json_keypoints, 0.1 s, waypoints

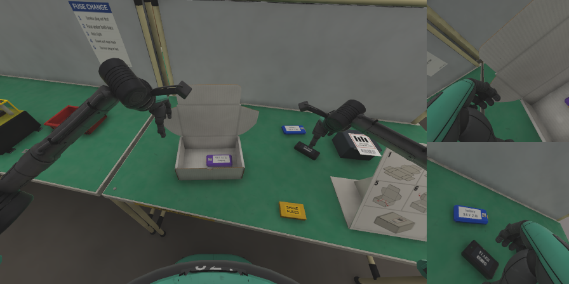R 531 -393 110, 0 0 -100, 82 -57 0, 70, tips 15 5 124, 21 89 125, 4 89 125, -12 90 122, -28 91 108. L 476 150 236, 0 2 -100, -100 -3 0, 68, tips 15 -6 124, 21 -88 125, 4 -88 125, -12 -88 122, -28 -89 109. Base. Head 0 46. Camera 103 0 577, 66 0 -75, 0 -100 0
{"right": {"points": [531.0, -393.6, 229.9, 494.3, -367.6, 110.0, 568.0, -418.6, 109.9], "thumb": [14.7, 4.7, 124.4], "index": [20.8, 89.1, 125.0], "middle": [4.4, 89.5, 125.2], "ring": [-12.2, 89.7, 121.9], "little": [-27.7, 91.4, 108.5]}, "left": {"points": [475.9, 148.4, 356.4, 432.6, 148.9, 236.2, 520.2, 151.7, 236.6], "thumb": [15.0, -5.5, 124.4], "index": [21.2, -88.2, 125.5], "middle": [3.8, -88.1, 125.4], "ring": [-12.4, -88.5, 121.7], "little": [-27.5, -88.8, 109.3]}, "base": [0.0, 0.0, 0.000], "head": [0.001, 0.799]}

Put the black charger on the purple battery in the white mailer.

{"right": {"points": [543.5, -405.4, 221.4, 511.0, -372.4, 101.2, 576.0, -440.0, 101.6], "thumb": [14.7, 1.9, 124.4], "index": [20.7, 91.0, 125.0], "middle": [4.4, 91.4, 125.2], "ring": [-12.2, 90.7, 121.8], "little": [-27.7, 93.4, 107.5]}, "left": {"points": [475.6, 148.0, 357.3, 432.1, 148.7, 237.2, 519.2, 151.5, 237.4], "thumb": [15.1, -5.7, 124.4], "index": [21.1, -88.0, 125.5], "middle": [3.8, -88.5, 125.3], "ring": [-12.4, -89.0, 121.7], "little": [-27.0, -89.7, 109.3]}, "base": [-0.3, 0.9, 0.000], "head": [0.003, 0.799]}
